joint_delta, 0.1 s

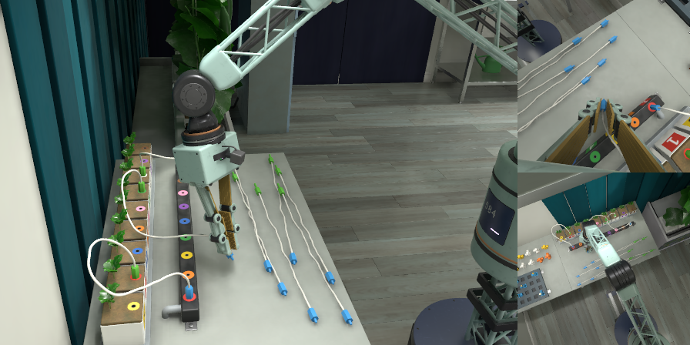R joints -5 55 76 14 60 42, 909 151 903, -18 19 -96, 70 71 1, 14. Torso joints 133. Base. Camera 1007 1041 1583, -16 -86 -49, -99 16 4

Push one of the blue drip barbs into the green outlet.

R467448586343352611486
